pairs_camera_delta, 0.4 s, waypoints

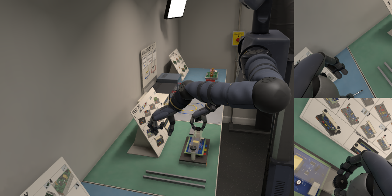R 304 178 1499, 5 94 35, -93 -8 35, 24, tips 14 28 124, 24 67 125, 6 67 125, -10 43 56, -22 41 51. L 65 140 1041, 4 93 36, 95 7 -30, 40, tips 15 -19 124, 24 -74 125, 6 -75 125, -10 -40 66, -21 -39 60. Base. Camera 822, -5 -93 -36

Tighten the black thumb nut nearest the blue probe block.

R: position x=-2 y=+0 z=-2 rotation rx=+3.0 ry=+49.1 rz=+18.6 grip=-15 thumb thumb_x=+3 thumb_y=+13 thumb_z=-4 index index_x=-1 index_y=-6 index_z=-1 middle middle_x=+0 middle_y=-8 middle_z=-3 ring ring_x=+0 ring_y=+0 ring_z=+0 little little_x=+1 little_y=+0 little_z=+1 | L: position x=-1 y=+0 z=+0 grip=+1 thumb thumb_x=+0 thumb_y=+0 thumb_z=+0 index index_x=+0 index_y=+0 index_z=+0 middle middle_x=+0 middle_y=+0 middle_z=+0 ring ring_x=+0 ring_y=+0 ring_z=+0 little little_x=+0 little_y=+0 little_z=+0 | base forward=+0 left=+0 turn_left=+0.0
